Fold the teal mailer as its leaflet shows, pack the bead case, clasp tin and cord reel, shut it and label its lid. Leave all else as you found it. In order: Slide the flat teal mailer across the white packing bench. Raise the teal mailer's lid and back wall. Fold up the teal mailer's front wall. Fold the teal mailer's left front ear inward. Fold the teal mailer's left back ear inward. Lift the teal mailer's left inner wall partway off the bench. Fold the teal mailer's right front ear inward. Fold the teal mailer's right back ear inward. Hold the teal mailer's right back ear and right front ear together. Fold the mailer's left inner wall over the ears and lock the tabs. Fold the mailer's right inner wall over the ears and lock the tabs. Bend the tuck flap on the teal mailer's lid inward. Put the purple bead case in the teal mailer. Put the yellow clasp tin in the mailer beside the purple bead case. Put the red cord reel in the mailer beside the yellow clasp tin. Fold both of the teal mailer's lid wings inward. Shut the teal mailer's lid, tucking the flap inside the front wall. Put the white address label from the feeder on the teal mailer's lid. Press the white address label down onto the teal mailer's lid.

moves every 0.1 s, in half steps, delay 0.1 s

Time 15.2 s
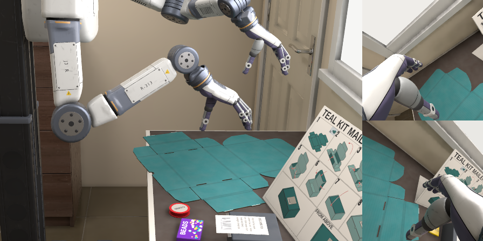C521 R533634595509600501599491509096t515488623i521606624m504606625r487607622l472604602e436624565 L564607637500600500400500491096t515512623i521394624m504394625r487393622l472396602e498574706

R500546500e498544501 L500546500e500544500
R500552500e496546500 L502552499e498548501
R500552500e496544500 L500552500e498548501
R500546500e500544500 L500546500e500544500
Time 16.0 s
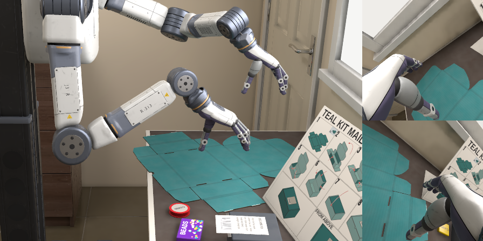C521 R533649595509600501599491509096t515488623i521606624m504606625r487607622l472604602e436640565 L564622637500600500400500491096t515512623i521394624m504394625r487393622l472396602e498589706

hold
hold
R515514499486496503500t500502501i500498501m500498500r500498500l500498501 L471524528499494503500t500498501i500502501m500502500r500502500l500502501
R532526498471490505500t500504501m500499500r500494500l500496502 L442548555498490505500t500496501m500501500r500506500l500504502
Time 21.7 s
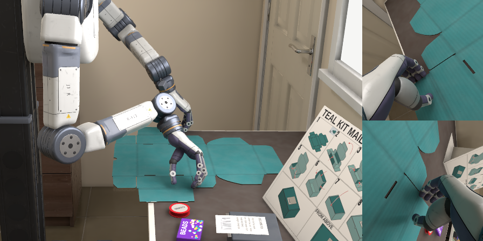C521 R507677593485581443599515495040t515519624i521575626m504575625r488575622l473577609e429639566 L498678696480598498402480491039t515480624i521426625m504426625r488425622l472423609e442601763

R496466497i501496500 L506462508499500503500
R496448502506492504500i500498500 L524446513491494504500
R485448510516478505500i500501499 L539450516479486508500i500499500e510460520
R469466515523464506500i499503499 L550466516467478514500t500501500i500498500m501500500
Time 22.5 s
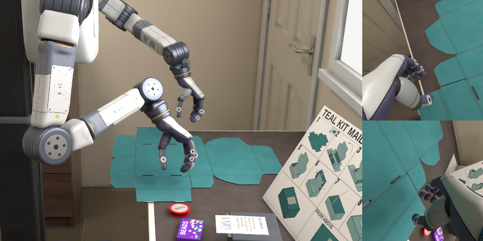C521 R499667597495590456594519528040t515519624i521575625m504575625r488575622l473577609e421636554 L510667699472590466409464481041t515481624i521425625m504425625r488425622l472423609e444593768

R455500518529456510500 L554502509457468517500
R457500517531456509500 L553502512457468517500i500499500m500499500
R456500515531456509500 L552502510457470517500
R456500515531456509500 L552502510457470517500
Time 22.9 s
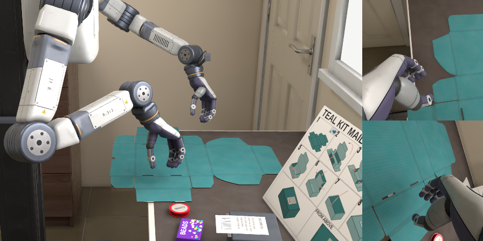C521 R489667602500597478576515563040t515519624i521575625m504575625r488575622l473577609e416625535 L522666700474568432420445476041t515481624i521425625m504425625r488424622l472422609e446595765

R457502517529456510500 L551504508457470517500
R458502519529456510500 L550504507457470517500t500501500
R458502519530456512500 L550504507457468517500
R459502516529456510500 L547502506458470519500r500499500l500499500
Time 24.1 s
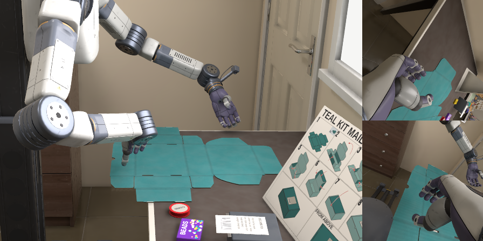C521 R463668614476593528498470595040t515519624i521575625m504575625r488575622l473577609e433607514 L548665702509500400451413496042t515482624i521424625m504424625r488423622l472421609e454611749

R470528517524464508500 L500500500500500500500
R480540510516476505500
R489542505
R496538502
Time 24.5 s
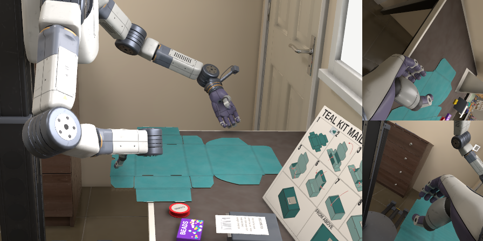C521 R456674618463585537477453585040t515519624i521575625m504575625r488575622l473577609e434617523 L548665702509499400451413496042t515482624i521424625m504424625r488423622l472421609e454611749

R499534498
R499530498
R502530499
R503522501 L502500481
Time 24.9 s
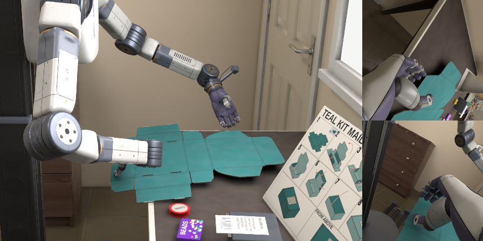C521 R456679617463585537476453585040t515520624i521575625m504575625r488575622l473577609e434618525 L548665702509500400451413496042t515482624i521424625m504424625r488423622l472421609e454611749

L505500451
R500502500 L507500423e509506487
Rt499498501 L508500416e513506485
L509500418
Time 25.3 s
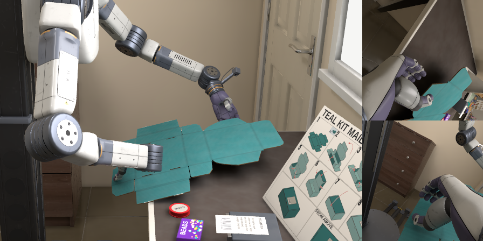C521 R456682618463585536476453585040t516520624i521575625m504575625r488575622l473577609e434619526 L549665693509499400451413496043t515482624i521424625m504424625r488423622l472421609e455613748

R500502500 L508500416
L505498433
L504498467
hold
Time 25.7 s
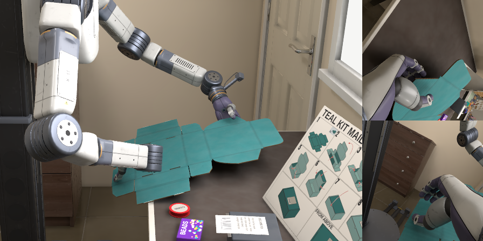C521 R456682618463585536476453585040t515520625i521575625m504575625r488575622l473577609e434620526 L550665677509499400451413496043t515482624i521424625m504424625r488423622l472421609e458614744

Rt499498500
hold
R500498500t499498500
R500488500
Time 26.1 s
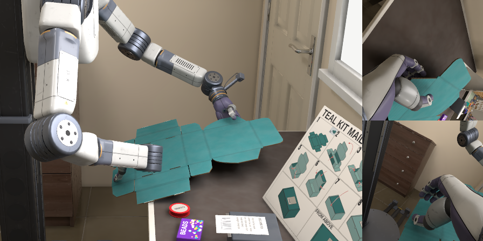C521 R456682618463585536477453585040t515519625i521575625m504575625r488575622l473577609e434620526 L551665676509499400451413496043t515482624i521424625m504424625r488423622l472421609e458614743

R499472498
R500448500
R503430501499500498500t500498500i500501500r500501500l500501500
R512430505497506490500t501500500
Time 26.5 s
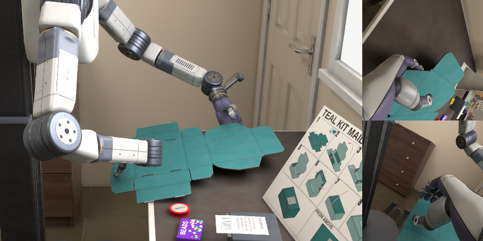C521 R456675618463586536476454585042t514518625i521575625m504575625r488575622l473577609e435616522 L551665676509500400451413496043t515482624i521424625m504424625r488423622l472421609e458614743

R525440510495510480500t501499500i500502500m500502501r500502500l500502500
R534464515493514472500
R537484517490518467500t500498500i500502500m500503500r500502500l500502500
R537500515489518465500
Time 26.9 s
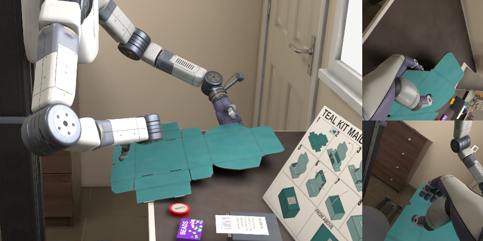C521 R461665619476591535476460588044t515517625i521576625m504576626r488577622l472579609e435612519 L551665676509500400451413496043t515482624i521424625m504424625r488423622l472421609e458614743

R539504516489518465500t500498500i500502500m500503500r500503500l500502500
R539504516489518465500m500502500r500502500l500502500
R539504516489518465500t500497500i500503500m500502500r500503500l500503500
R539504516489518465500
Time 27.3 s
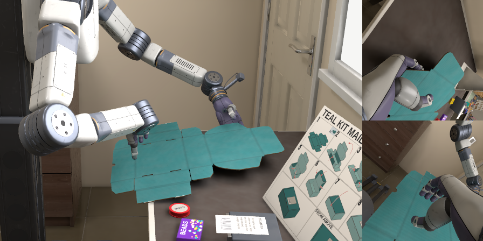C521 R470665622503596529480472594049t515515625i521578625m504579625r488580622l472581609e433612519 L551665676509500400451413496043t515482624i521424625m504424625r488423622l472421609e458614743

R540504518491518464500t500497500i500503500m500503500r500502500l500503500e463532529
R540504518491518464500m500502500
R539506516489518465500t500497500i500503500m500503500r500503500l500502500
R539508516489518465500r500502500
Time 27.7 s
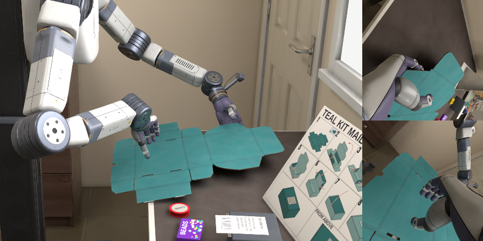C521 R479666626530593521487482597054t515512625i521582625m504582625r488582622l472585609e427618524 L551665676509499400451413496043t515482624i521424625m504424625r488423622l472421609e458615743

R538512515488518466500t500496500i500504500m500504500r500504500l501501500
R536526514489516470500l501502500
R529540513492514475500t500497500i500503500m500503500r500504500
R515548508497508484500m500502500r500502500
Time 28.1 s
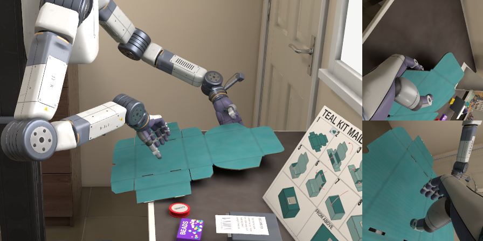C521 R488669628552585509496492600062t515508625i521585625m504585625r487586622l473587609e417625535 L551665676509500400451413496043t515482624i521424625m504424625r488423622l472421609e458615743

R504544503l500502500
R502534499499500498500
R500526500 L497496499499500498500
R500524500t502499500 L480470501499504489500
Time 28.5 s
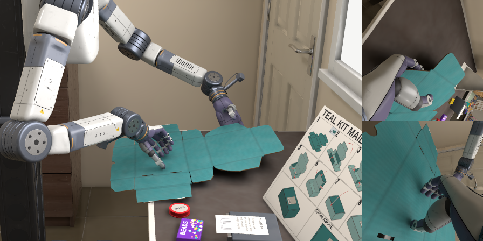C521 R490678629559581505499494600065t513507625i521587625m504587625r487588622l473590609e414628540 L550665676509500400451413496043t515482624i521423625m504424625r488423622l472421609e458615743

R501524497 L463442502496510478500i500501500
R500522496t504500500i501501500 L447432501496516469500
R503522496t506500500 L439438499495520462500i499503500
Rt508500500 L434446497499520458500
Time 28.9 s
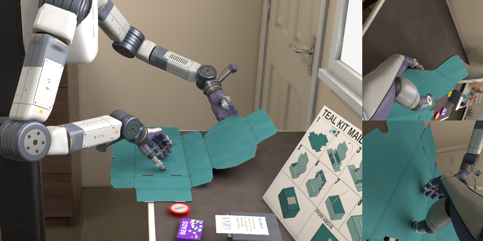C521 R490679630560580506499493600066t510506624i519586625m504587625r487588622l473590609e413628540 L543655677503497400439421501044t515482624i521422626m504423625r488423622l472421609e451614749

Ri503502500 L428452495502518454500e435496532
Rt510501500 L426462494507514452500i500503500
Rt510501501 L423472493509512451500m499502500
Rt511501501i504502501 L420482492511510450500
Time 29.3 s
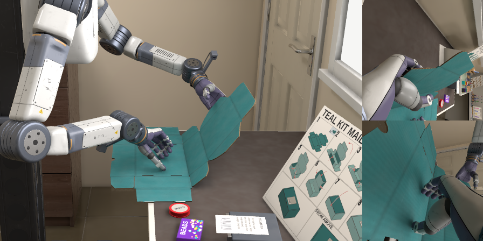C521 R490679630560580506499493600066t510505623i519586625m504587625r487588622l473590609e413628540 L529645676490501400418444508044t515482624i521423626m504423625r488423622l472421609e438613755

Rt512501501i504503501 L420490492511508450500
Rt512502501i504503501 L423496493512506447500i500503499
Rt513502501 L426500494512506447500
Rt513502501i504503500 L428504493511506450500
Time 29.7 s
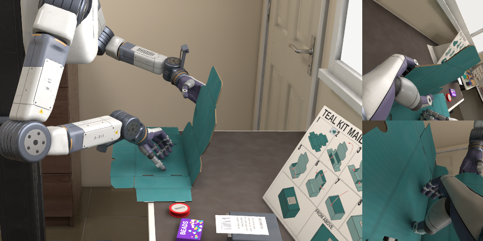C521 R490678630560580506499493600066t512506624i520586625m504587625r487588622l473590609e414628540 L512642674487514402403476509043t515482624i521424626m503423626r488423622l472421609e421615756

Rt513502501i504504500 L432508493511506450500
Rt514502501 L437512493510504448500
L442516495510504448500i500501500m501501499e422526445
Rt514502500 L444522494510504448500e430524439
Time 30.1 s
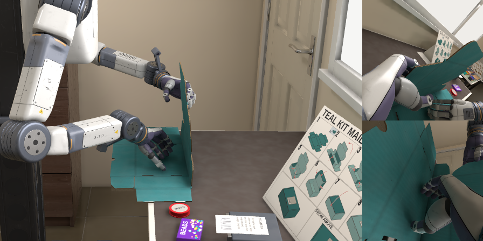C521 R490678630560580506499493600066t513506624i521586625m504587625r487588622l473590609e413628540 L498643673492527404401512512042t515482624i521425625m503424625r488423622l472421609e403619749

Rt515502500 L446526495510504448500m501500500e438522437
Ri503504500 L448530494510504448500
L451534495510504448500
Rt516502500 L451540495511504446500
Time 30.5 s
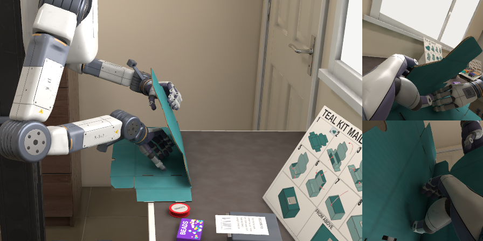C521 R490678630560580506499493600066t513506624i521587625m504587625r487588622l473590609e414628540 L486648672501535406412546516043t515482624i521424625m505424625r488423622l472421609e389624737

L455542495509502451500m499500500
L474528497505502469500
Rt517502500i503504500 Li500504500
Rl499500500 L496506497502502499500i500508500
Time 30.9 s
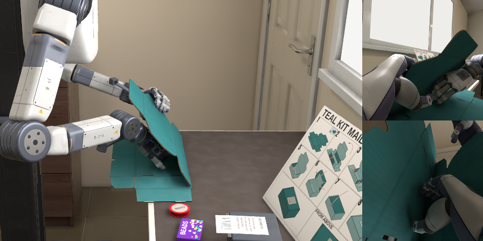C521 R490678630561579506499494600066t513506624i521587625m504587625r487588622l473590609e413628540 L478655672513538409432570520048t515482624i521418625m504421626r488423622l472421609e383627725

Li500510500m501504499
Rt518502500i504505500 L498506496i501512500m501505499
Rt519502500 L510496497500502513500i501513499m501506499
Rl499500500 L530480498496502533500i501514499m501506499
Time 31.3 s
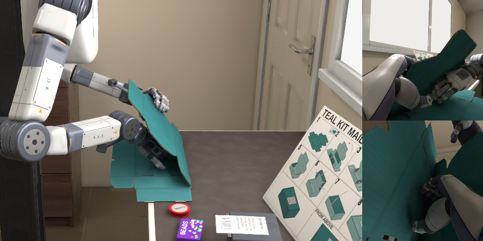C521 R490678630561579506498494600066t513506624i521587625m504587625r487588622l473590609e413628540 L478655672513538409433571520048t515482624i520418626m504420626r488423622l472421609e383627724

Rt519502500i504504501 L547470501494502547500i500513499m500506499e532486560
Rt519502500 L555468504490500552500m500501500e543484568
Rt519502500 L556470506490496552500m500498500
Ri502504500 L556472506490496552500i500500499
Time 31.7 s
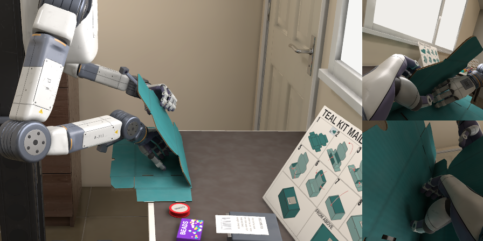C521 R491678630561579506499494600066t514506624i522587626m504587625r487588622l472590609e414628540 L485650672502536407416551518038t515482624i521431625m504427625r488423622l472421609e389625734

L558476505490496552500i500498499
L561482506490496552500i500497500
L563488505490496552500i500497500
Rt519503499i501505499 L565492506490494552500i500497501
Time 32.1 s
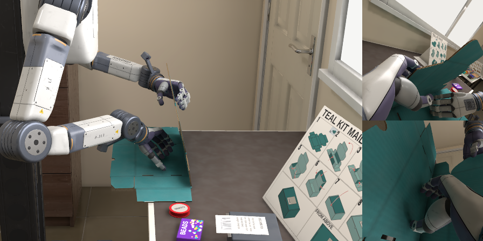C521 R491678630560580506498494600066t514506624i522587626m504587625r487588622l472590609e414628540 L497644673491527404402514513041t515482624i521428625m504424625r488423622l472421609e405619750

L570494506488494553500i500497500e586472544
L575498508488494553500
L578502509487494551500i500498500
Ri501503500 L580506508487494551500
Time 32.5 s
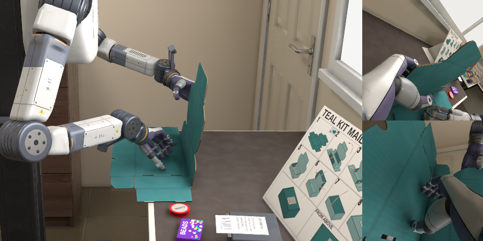C521 R491678630560580505499495600067t514506624i522589625m504587625r487588622l472590609e414628540 L509643674487516402402482510042t515482624i521425625m504424625r488423622l472421609e418615756

Rt518503500 L577510507489494550500
Ri501502500 L575516508490494547500
L569522508492492542500
Ri501501500 L561526510492492538500
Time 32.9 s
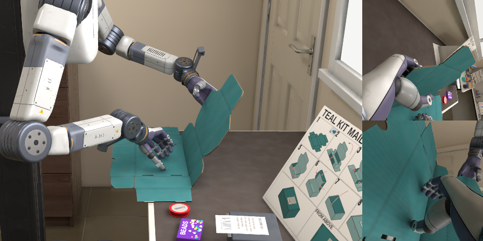C521 R491678630560580505499495600067t514506624i521589625m504587625r487588622l472590609e414628540 L524644676488503401413451509043t515482624i521424625m504424625r488423622l472421609e434614756

R498522496 L542522531495496527500
R498516496t518503500 L518512563
R499512498501500511500 L502506590e487480524
R502510499502500521500t517502500i500499500 L493504599e481478525
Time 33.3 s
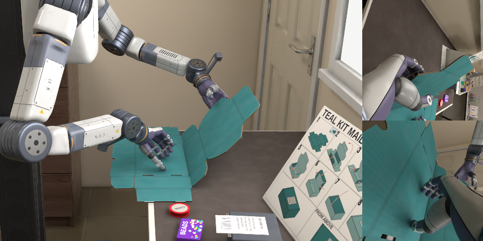C521 R491678629560580505499495600066t515507624i522589625m504587625r487588622l472590609e414628540 L533647682491497400424435509043t515482624i521424625m504424625r488423622l472421609e441613754

R504510500502500530500i500499501 L482502587505500488500e471482523
R506510499500500536500t515502500i500498500e553506499 L467500559513502471500e452490521
R505512497499500538500i499498500e556508501 L451498531517504458500e438494519
R506512499500498540500e559506502 L444496510520504450500e431498514
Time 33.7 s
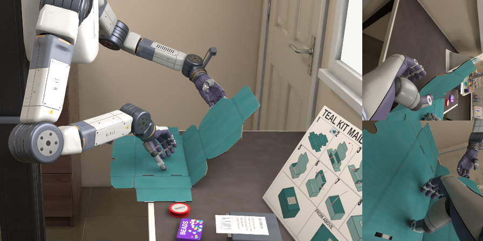C521 R492678630544590503499497600066t517507625i522588625m504587625r487588622l472590609e425630540 L528648700490504401417445506043t515482624i521424625m504424625r488423622l472421609e432609760

R506512499502498539500t513502500 L443496497521504447500e430500508
R505514497502500535500t512502500 L445496492520504450500
R501518497501500529500t510502500 L445496492520504450500
R496524497 L445496492520504450500
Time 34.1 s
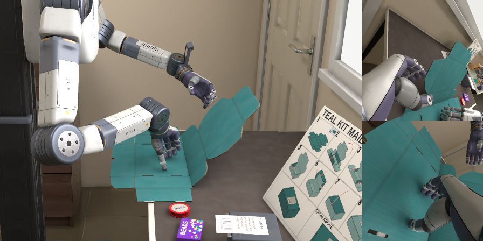C521 R493678630524597502499498600066t519507625i521587625m504587625r487588622l472590609e433631541 L518648700492520402404473503043t515482624i521424625m504424625r488423622l472421609e421609761

R495526498t508502500 L445496492520504450500
L444496490520506450500
Rt507503500i501501500 L445496492520506450500
L445498492522504449500
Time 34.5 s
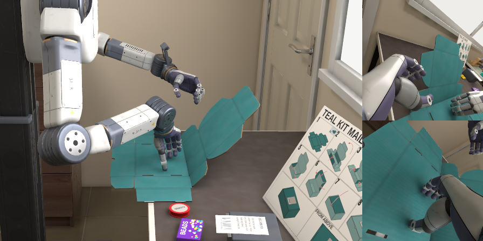C521 R493678630518598501499499600066t518506624i520586625m504587625r487588622l472590609e436631542 L505647698500538407401513505043t515482624i521424625m504424625r488423622l472421609e402612756

Rt506503501 L445498492520504450500e427518456
Rt505503501i501502501 L442498491520504450500e429518450
L444498490520506450500e432518444
Rt504503501 L444498490522506449500e437516440
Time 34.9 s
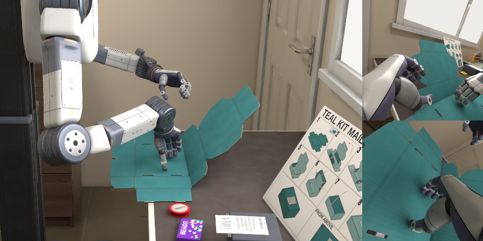C521 R493678630518598501499499600066t518506625i520586625m504587625r487588622l472590609e436631542 L495647697512548413410541511043t515482624i521424625m504424625r488423622l472421609e391615749

Ri502503500 L444498490522506449500e440512438
Rt501502500i501502500 L444500490520504450500e445510438
Rt499505500i501499500m500499500 L444502490520504450500e449506436
Rt498509500i501496500m500497500 L442502486520504450500e452502439
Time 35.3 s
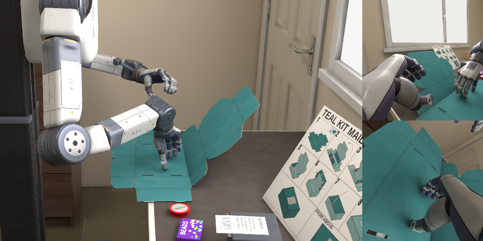C521 R493678630518598501499499600066t518506625i520586626m504587625r487588622l472590609e436631542 L483647696527554420430568522043t515482624i521424625m504424625r488423622l472421609e378618736

L435506481522504449500
Rt499507500i501497500m500499500 L426514472523502451500
Rt499506500i501498500m500501500 L422526458521498461500
Rt499505500i501499500 L423540442515494477500
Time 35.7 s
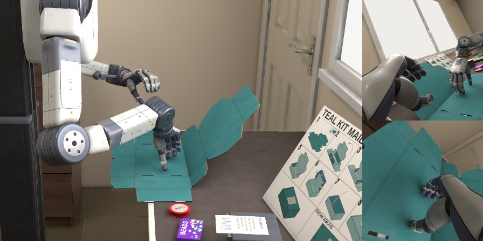C521 R493678630518598501500499600065t516506625i520586625m504585625r487588622l472590609e436631542 L470648692545553428458584535043t515482624i521424625m504424625r488423622l472421609e367617722

Rt499504500i502500500 L426548432511490490500e445464438
Rm500501500 L431552427506488499500e451456459
Rt500503500i502500500 L433552428504488503500e457454476
L434554425504486504500e464458482
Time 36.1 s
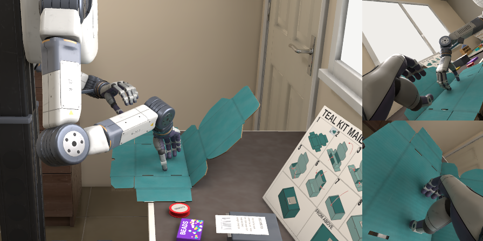C521 R493678630518598501500499600065t515506624i520586625m504586625r487588622l472590609e436631542 L454657680556553436465585540043t515482624i521424625m504424625r488423622l472421609e355610707

Rt499502501m500501500 L447544442504490504500e474470484
Ri501501501 L473524469e488486488
hold
Rt500502500 L505500502
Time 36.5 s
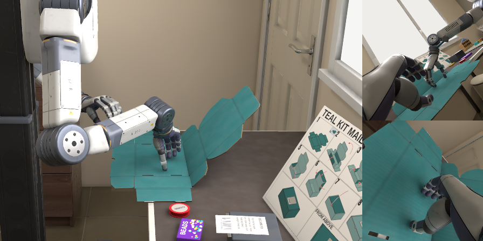C521 R493678630518598501500499600066t515505624i520586625m504587625r487588622l472590609e436631542 L444665668559555442460583539043t515482624i521424625m504424625r488423622l472421609e350604703

hold
Rt500503500
hold
L504502500
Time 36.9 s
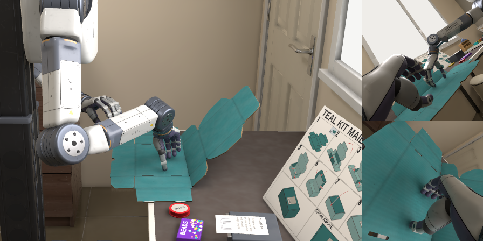C521 R493678630518598502500498600066t515505624i519585625m504587625r487588622l472590609e436631542 L444665668559556441461583539043t515482624i521424625m504424625r488423622l472421609e350604704

L507502501
Rt500502500
L504500500500498500500
hold
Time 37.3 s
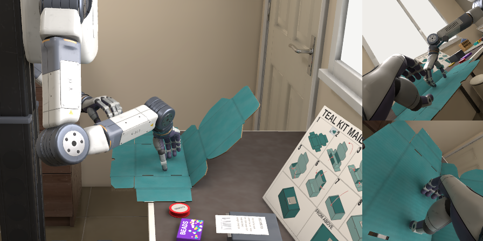C521 R493678630518598502500498600066t515505624i519585625m504587625r487588622l472590609e436631542 L444665668559556441461583539043t515482624i521424625m504424625r488423622l472421609e350605704

hold
L503524492
Rt500502501 L503548483497498499500
L505560478496496497500
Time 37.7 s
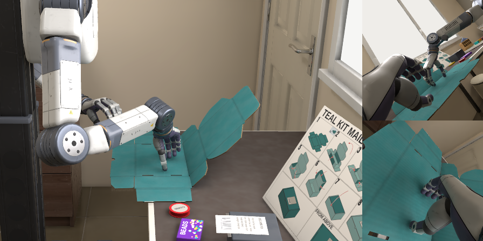C521 R493678630518598502500498600066t515505624i519585626m504587625r487588622l472590609e436631542 L444668667560555442460583539043t515482624i521424625m504424625r488423622l472421609e351605703

L505558478
L507552479499498498500e526532485
L512544479
L519528480500498500500
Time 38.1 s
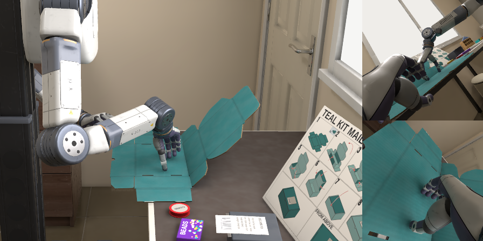C521 R493678630518598502500498600066t515505624i519585626m504587625r487588622l472590609e436631542 L445679663562553442462585536043t515482624i521424625m504424625r488423622l472421609e356613698

L526514480
L532502480
L536496478
L532486480501504502500
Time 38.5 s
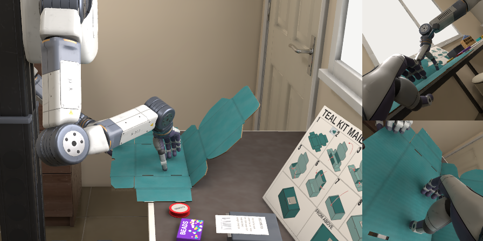C521 R493678630518598502500498600066t515505624i519585626m504587625r487588622l472590609e436631542 L450681659563553443461585536043t515482624i521424625m504424625r488423622l472421609e360617695

L526478485502506504500
L516464492504512504500e493490546
L512454496507516505500e491484567
L517448498508520507500e498486572
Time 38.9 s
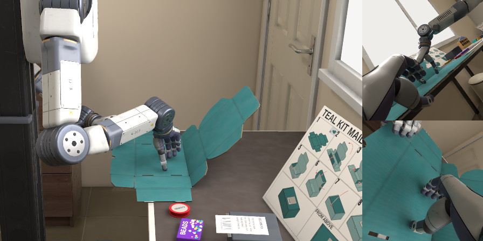C521 R493678630518598502500498600066t515505624i519586626m504587625r487588622l472590609e436631542 L454676656558556440462583540045t516484624i521424625m504424625r488423622l472421609e360617698

L524448499509522509500
L533452499511524508500t498496500
L540456500511524508500t497495500
L549464500510526506500t497494500
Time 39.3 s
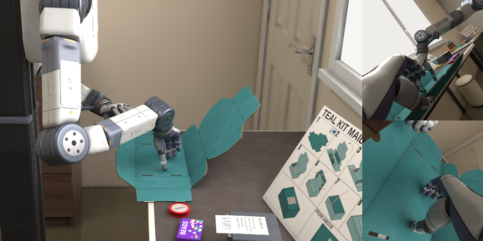C521 R493678630518598502500498600066t515505624i519585626m504587625r487588622l472590609e436631542 L458666655544563436464578552047t517486624i521424625m504424625r488423622l472421609e362615713

L554474500510526506500t496493500
L559482502511526504500t496491499
L561492501511524504500t496490499
L562504503511518504500t495490499
